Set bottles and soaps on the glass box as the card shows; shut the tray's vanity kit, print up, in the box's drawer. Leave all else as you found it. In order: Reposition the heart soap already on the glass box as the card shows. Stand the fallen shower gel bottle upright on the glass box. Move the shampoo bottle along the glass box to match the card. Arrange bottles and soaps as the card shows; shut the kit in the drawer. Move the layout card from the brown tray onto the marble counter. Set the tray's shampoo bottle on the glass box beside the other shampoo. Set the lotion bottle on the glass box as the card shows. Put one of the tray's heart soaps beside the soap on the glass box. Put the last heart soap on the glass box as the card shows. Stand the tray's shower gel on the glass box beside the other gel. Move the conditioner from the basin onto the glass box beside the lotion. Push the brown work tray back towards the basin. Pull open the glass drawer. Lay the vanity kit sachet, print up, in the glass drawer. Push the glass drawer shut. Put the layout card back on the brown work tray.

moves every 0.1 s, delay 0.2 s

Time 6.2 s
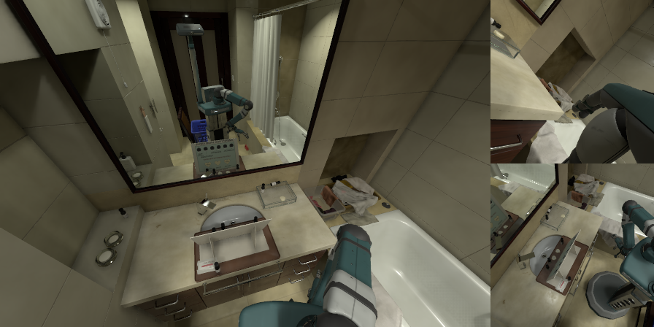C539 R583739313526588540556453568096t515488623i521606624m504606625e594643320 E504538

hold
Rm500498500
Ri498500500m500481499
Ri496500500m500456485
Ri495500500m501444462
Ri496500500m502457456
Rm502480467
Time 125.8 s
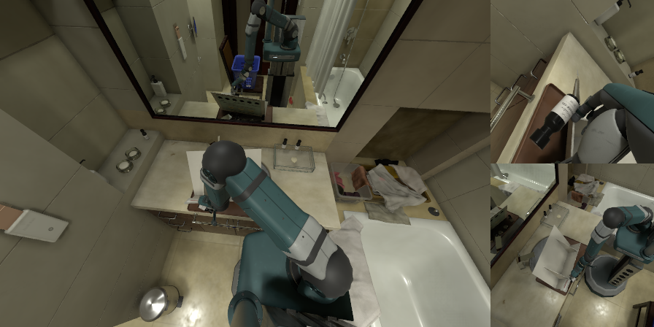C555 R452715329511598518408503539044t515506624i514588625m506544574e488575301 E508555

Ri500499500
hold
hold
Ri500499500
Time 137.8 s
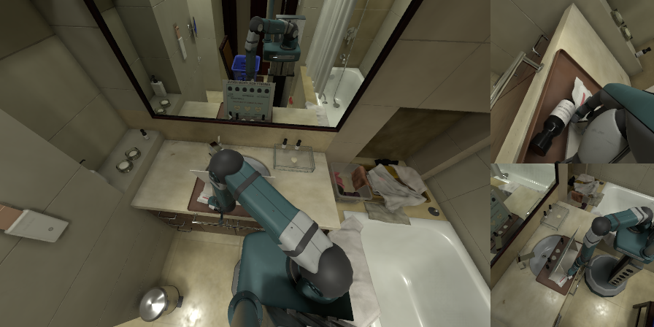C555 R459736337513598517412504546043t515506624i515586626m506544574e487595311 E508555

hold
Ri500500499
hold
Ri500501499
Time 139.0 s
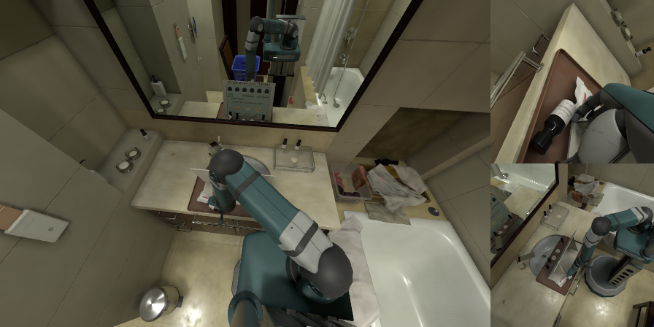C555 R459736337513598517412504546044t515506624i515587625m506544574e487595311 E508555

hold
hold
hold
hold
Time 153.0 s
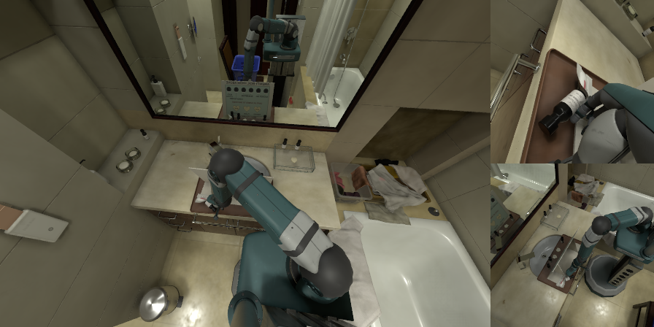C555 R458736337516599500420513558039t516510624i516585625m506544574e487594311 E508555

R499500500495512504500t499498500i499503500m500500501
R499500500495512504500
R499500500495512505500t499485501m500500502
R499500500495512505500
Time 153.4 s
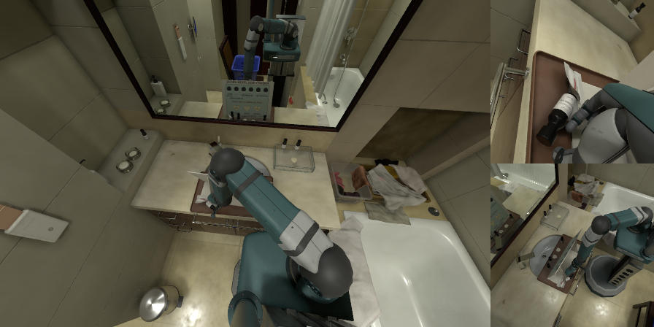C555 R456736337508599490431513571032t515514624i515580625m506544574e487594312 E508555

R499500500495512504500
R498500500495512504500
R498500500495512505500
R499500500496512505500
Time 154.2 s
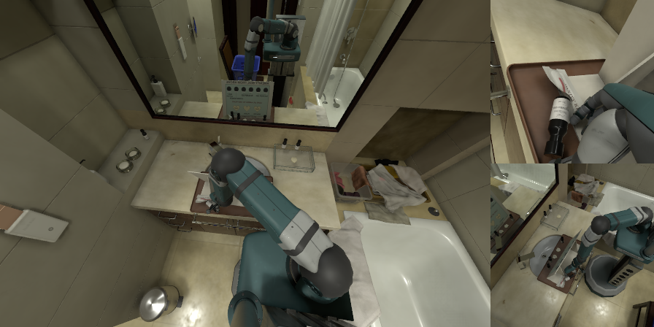C555 R454736336490597477455516588037t515511624i515582625m506544574e488595312 E508555

R500500500
hold
Ri501500500
hold
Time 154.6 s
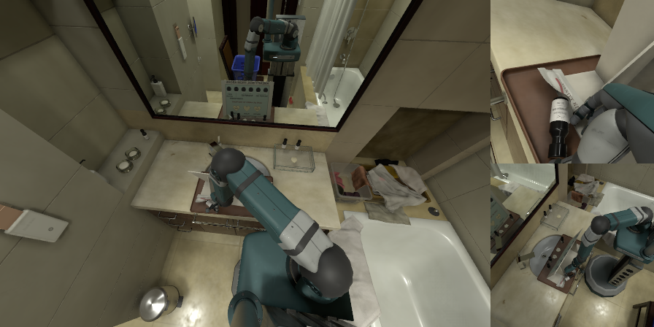C555 R454736336487596476459517590037t515511624i515583625m506544574e488595312 E508555

hold
hold
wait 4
Ri500501500
hold
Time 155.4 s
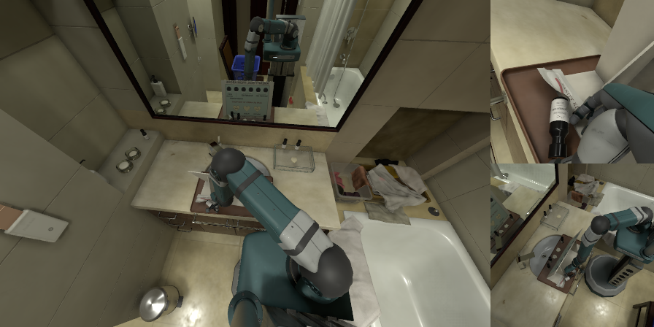C555 R454736336488596476459517590037t515511624i516583625m506544574e488595313 E508555

Ri499501500
hold
hold
hold
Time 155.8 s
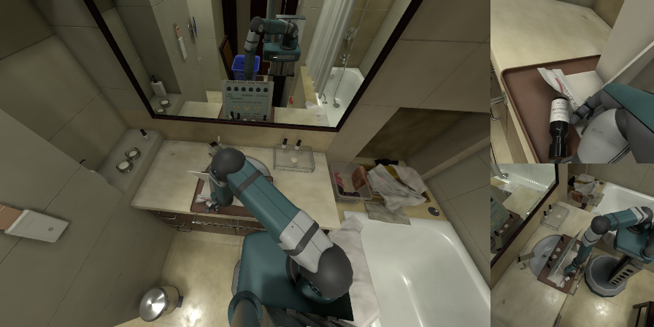C555 R454736336488596476459517590038t515511624i515583625m506544574e488595313 E508555

hold
hold
Ri500499500
hold
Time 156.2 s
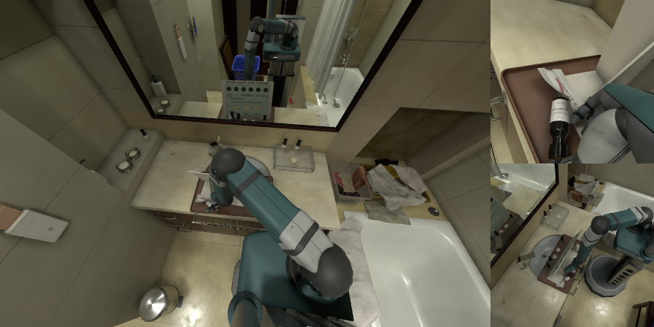C555 R454736336488596476459517590038t515511624i515583625m506544574e488595313 E508555

hold
hold
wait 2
Ri501500500
hold
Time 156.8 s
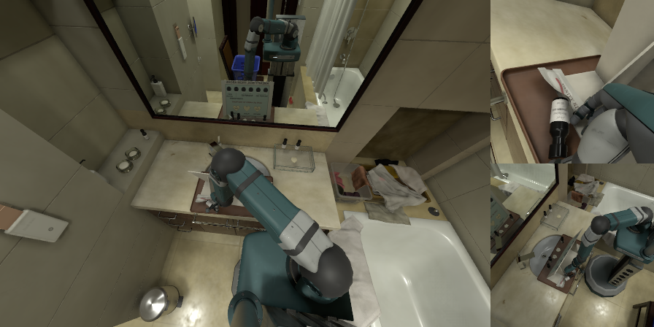C555 R454736336488596476459517590037t515511624i515583625m506544574e488595313 E508555

hold
Ri500499500
hold
hold
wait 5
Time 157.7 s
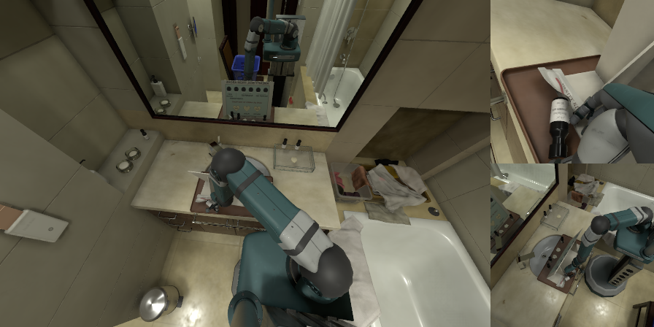C555 R454736336488596476459517590037t515511624i515583625m506544574e488595313 E508555

hold
hold
hold
hold
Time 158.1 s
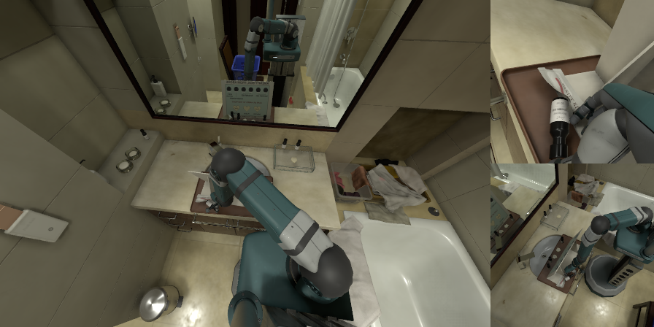C555 R454736336488596476459517590037t515511624i515583625m506544574e488595313 E508555

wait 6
Ri500500499
hold
hold
hold
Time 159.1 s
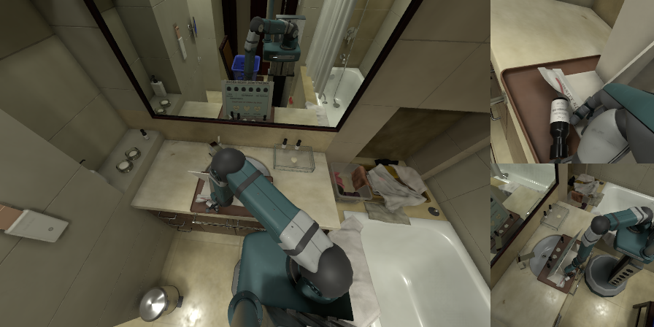C555 R454736336488596476459517590037t515511624i515582625m506544574e488595313 E508555

hold
R500501500502499501500i500500501
R501501499505497502500
R502501499506496502500
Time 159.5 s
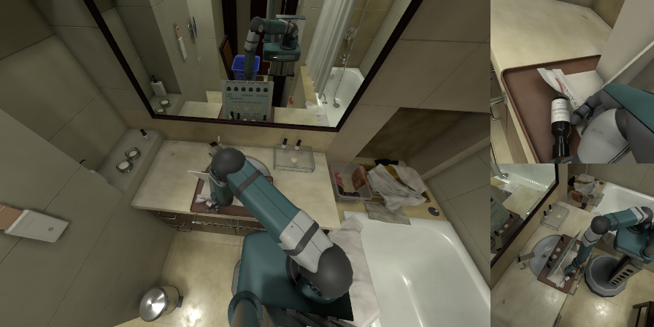C555 R454736336487596477458516590037t515511624i515582625m506544574e488595313 E508555

R502502499507495503500
R502503498508495503500
R502503498508495503500i500501500
R502502499507495502500
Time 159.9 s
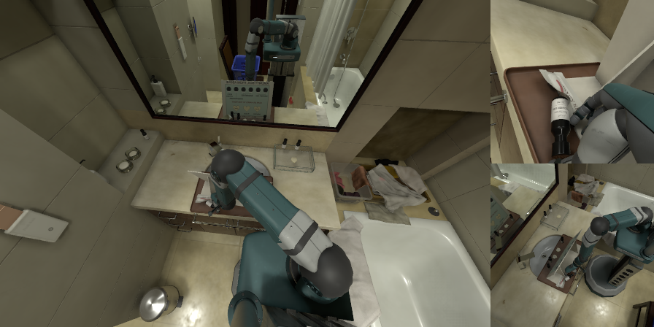C555 R455737336485598486452505587037t515511624i515582625m506544574e487598313 E508555

R501502499506497502500
R501501499504498502500
hold
R500500500
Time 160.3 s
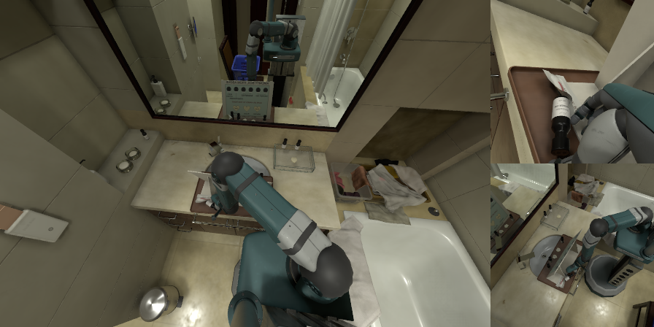C555 R455738336482598494447496585037t515511624i515583625m506544574e487600313 E508555

hold
Rt500503500i500497500
Rt501510499i501490499m500500498
Rt500505500i500495500m500499500
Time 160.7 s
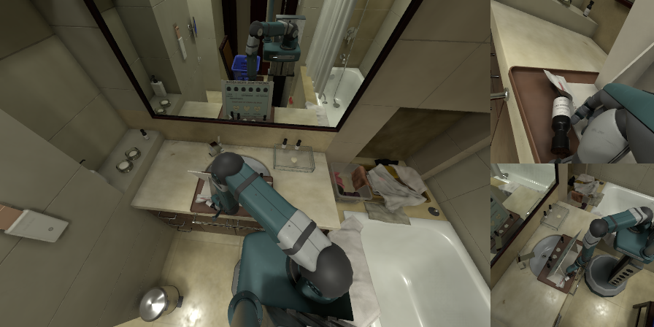C555 R455738336482598494447495585037t515511624i515583625m506544574e487600313 E508555

Rt500499500i500501500m500500501
Rt500498500i500502500
hold
Rt500503500i500496500
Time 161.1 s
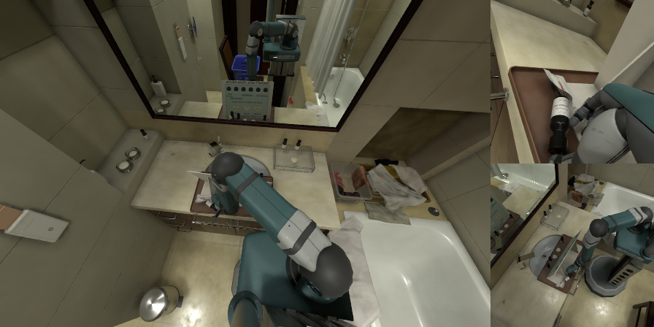C555 R455738336482598494447496585032t515515624i515579625m506544574e487600313 E508555

Rt500511499i501488499m500500497
Rt501520497i502479497
Rt500499500i500501500m500499500
Rt499496501i499505501m500500502
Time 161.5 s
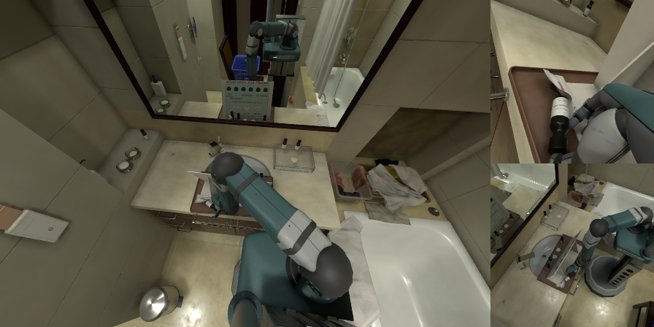C555 R455738336482598494447496585018t516523623i516570625m506544572e487600313 E508555

Rt499491502i499511502
Rt499497501i499504501
Rt500499500i500501500
Rt500503500i500497500
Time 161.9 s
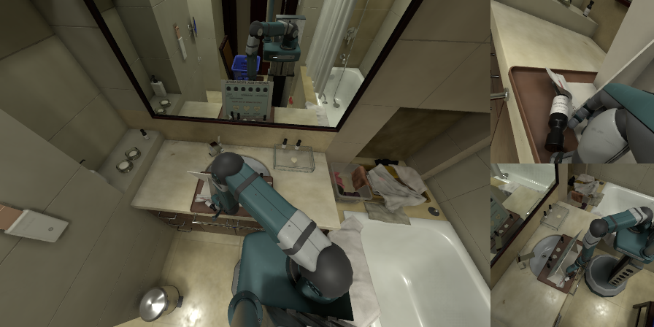C555 R455738336482598494447496585026t515518625i515576626m506544574e487600313 E508555

hold
Rt500505499i500495499
Rt501514497i501486497m500500498
Rt500504499i500494499m500499500
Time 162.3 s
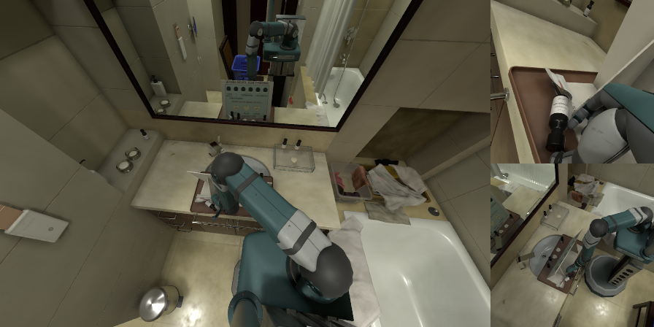C555 R455738336482598494447496585020t515522624i515572625m506544574e487600313 E508555

Rt501513497i502486497m500500498
Rt502522493i503479493m500500497
Rm500500497
Rt499492503i498511503m500500502
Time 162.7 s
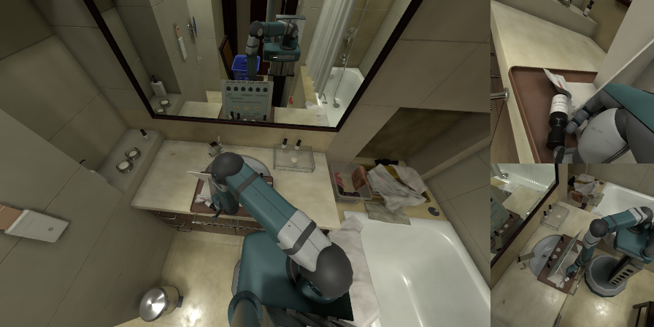C555 R455738336482598494447496585003t516532622i517558623m506544572e487600313 E508555

Rt498488503i498515503m500500502
Rt498482505i498520505m500500502
Rt500493501i500506501m500500501
Rt501500500i500499500
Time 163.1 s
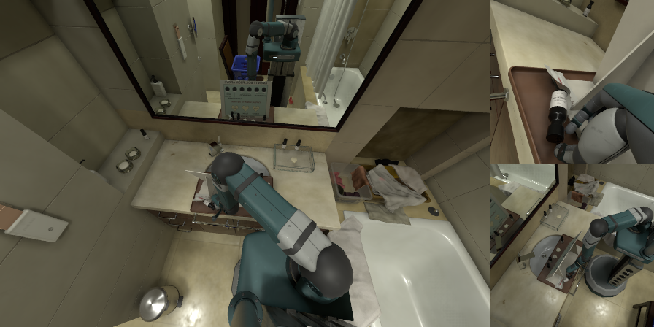C555 R455738336482598494447495585017t515525625i515570625m507544573e487600313 E508555

Rt500502499
hold
hold
hold
R500492500
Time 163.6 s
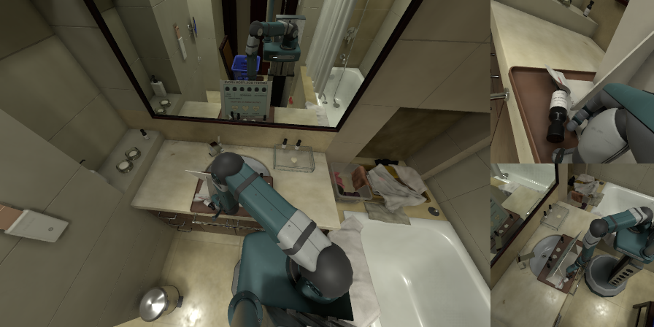C555 R455738336482598494447496585017t515525624i515570625m507543574e487600313 E508555

R500483500500499499500
R500476498501497498500
R499474495502494496500
R497481491504488493500
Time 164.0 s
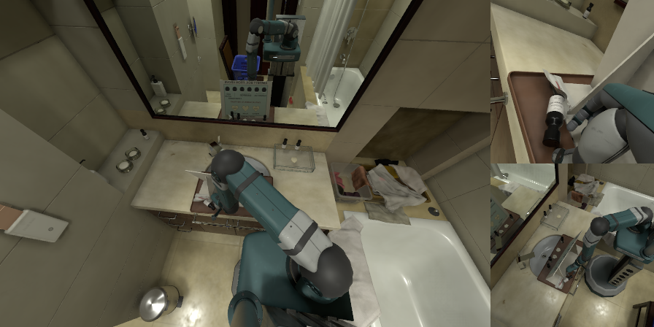C555 R455731336484599495445496583017t515524624i515570625m507543574e488594312 E508555

R495490489506482490500t500494500i500506500
R491495491507479488500t500482500i500518500
R485495497507478487500i500517500
R478496503508477487500
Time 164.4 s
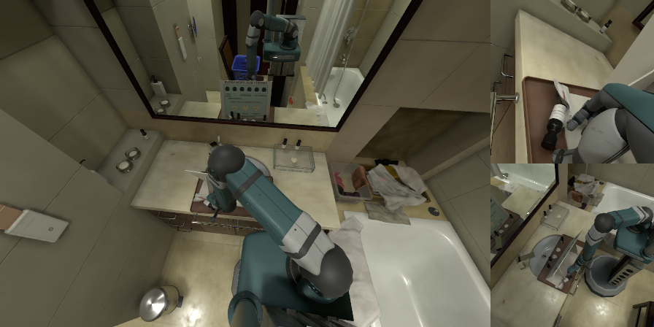C555 R454727333498600500428498569025t515519624i515576626m507543574e487587308 E508555

R472497509508477488500
R467497514508478489500
R465498518507478489500
R465498520507479489500
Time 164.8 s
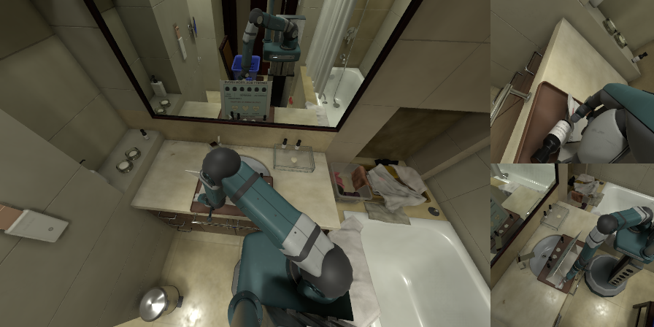C555 R443725337513598514409506541043t515507624i515587626m507543574e484587305 E508555

R467498519506481491500
R473499516505485493500
R481499511504490495500
R491499505502495498500
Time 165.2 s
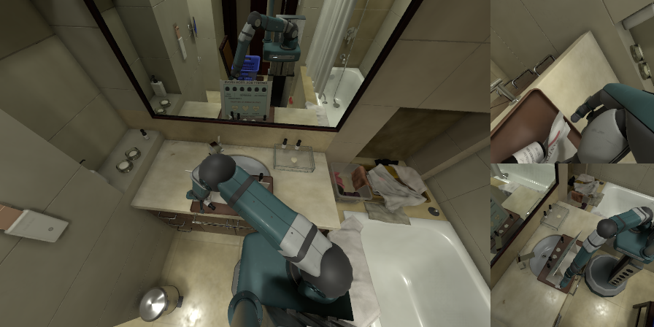C555 R429724346522593528403518515044t515506624i515587626m507543574e481592304 E508555

R497499501
hold
R500500500
R501501501t500501500
R503506505500501500500t501507500i501494500
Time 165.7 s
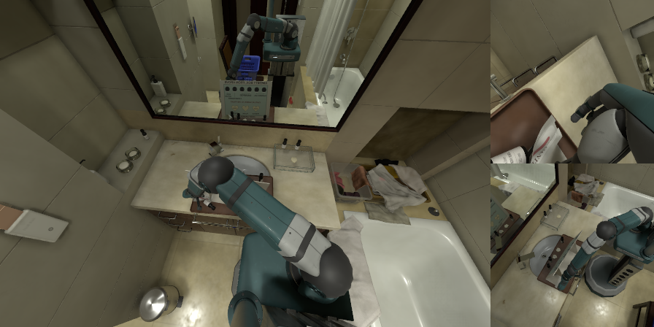C555 R428724347522593530403519512044t515506624i515587626m507543574e481593304 E508555

R504512509500502500500t500502500i500498500
R506518512500503500500t500509500i500492500m500500499
R507520513500503500500t500499500i500501500m500500501
R505518511t500498500
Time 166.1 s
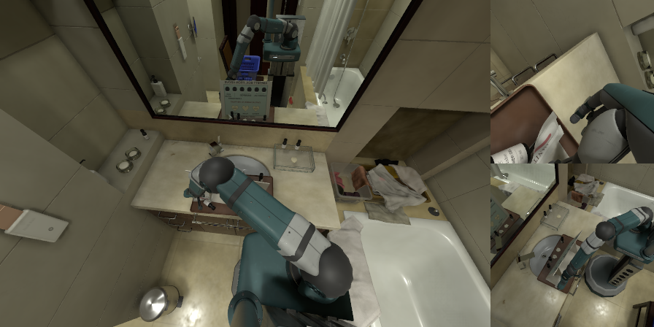C555 R429728349523593530403519514038t515510624i515584626m507543574e481598306 E508555

R503516507
R502514504500501501500
R502513503
R501508502
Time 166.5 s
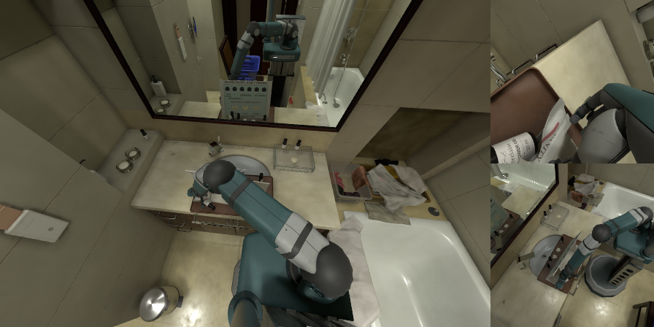C555 R431735353524593529403520516039t515509624i515584626m507543575e481605308 E508555

R500503500500500500500
hold
hold
Ri500502500
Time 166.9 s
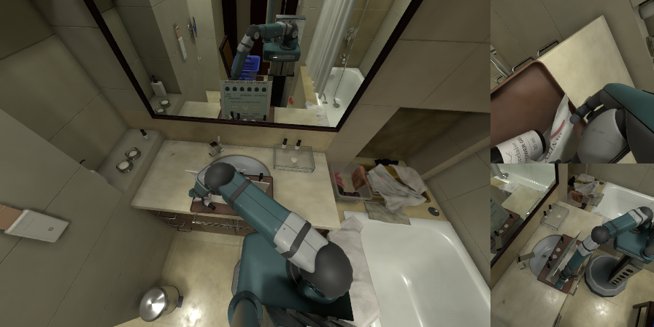C555 R431738354523593529403519517039t515509624i515584625m507543575e481607308 E508555

R501503500
R501506500
R501508500
R502510500
R503512501i501505500
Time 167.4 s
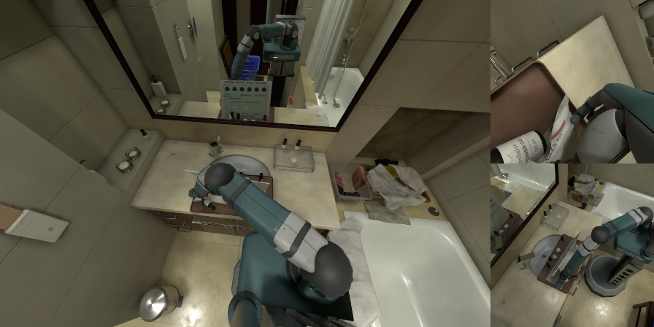C555 R430739354523593529403518517039t515509624i514582625m507543575e481608309 E508555

R504514501i502507501
R504514501
R505515501i503510501
Ri504512501
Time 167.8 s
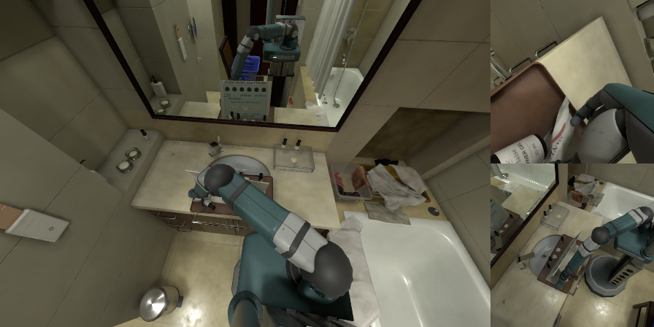C555 R429739354521593530403516518037t515509624i513579624m507543575e480609309 E508555

Ri504514501
Ri505515501
Ri505516501
Ri506518501
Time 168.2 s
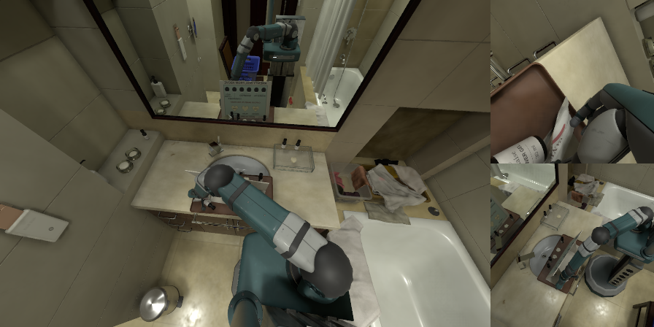C555 R428739354520593531403515518037t515509624i514578625m507543575e480609309 E508555

Ri506519501
R506515501i507520500
R507516501i507521500
Rt500498500i507523499
R507516501i508524498
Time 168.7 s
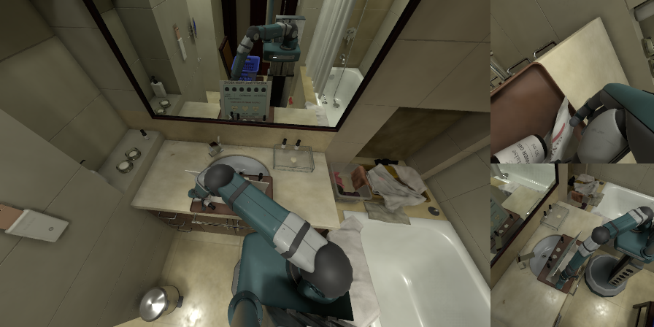C555 R429739354520593531403515518038t515509624i514580625m507543575e480608309 E508555

R508517501t500497500i508527497
Ri509527497
R507516500t500496500i509529496
R507516501t500497500i510529496
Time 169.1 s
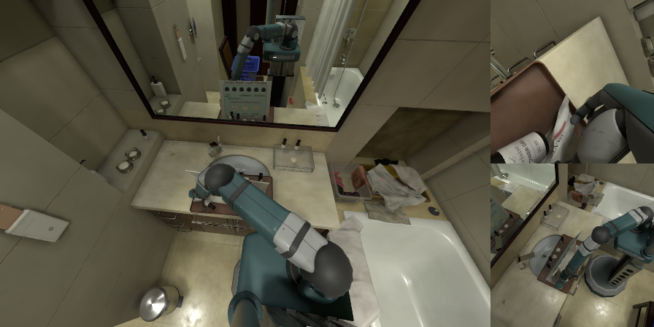C555 R429739354520593531403515518042t515506624i514584625m507543575e480608309 E508555

R506516501t500496500i511531495
R506517501
R506517501497499495500t500494500i512532493
R506517501t500492499i512532491
